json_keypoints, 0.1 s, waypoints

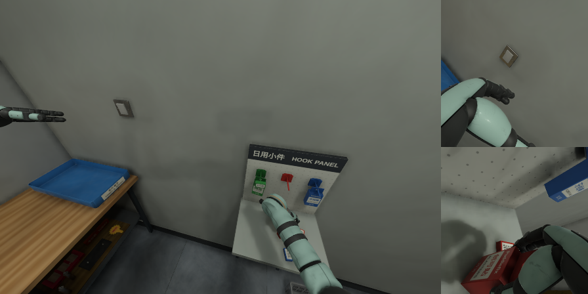R 496 -175 73, -15 -9 -98, 55 -84 0, 51, tips 12 6 105, 17 70 105, 3 70 105. L 279 467 624, 67 -70 -26, -63 -72 30, 81, tips 13 10 103, 18 -89 104, 3 -89 105. Base. Camera 82 25 751, 80 21 -57, 26 -97 0
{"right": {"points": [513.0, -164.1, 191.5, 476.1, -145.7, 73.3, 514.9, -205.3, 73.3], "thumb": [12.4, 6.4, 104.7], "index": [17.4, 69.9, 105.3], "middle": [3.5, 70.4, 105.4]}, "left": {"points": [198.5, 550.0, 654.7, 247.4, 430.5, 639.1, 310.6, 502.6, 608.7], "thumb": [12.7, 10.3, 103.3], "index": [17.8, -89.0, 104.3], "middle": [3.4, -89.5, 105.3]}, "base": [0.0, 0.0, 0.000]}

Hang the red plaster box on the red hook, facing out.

{"right": {"points": [511.3, -160.1, 245.3, 477.3, -151.9, 127.1, 513.3, -194.9, 127.1], "thumb": [12.5, 9.3, 104.8], "index": [17.3, 68.8, 105.3], "middle": [3.5, 69.9, 105.3]}, "left": {"points": [197.9, 550.1, 654.5, 247.1, 430.7, 638.7, 310.2, 503.0, 608.7]}}
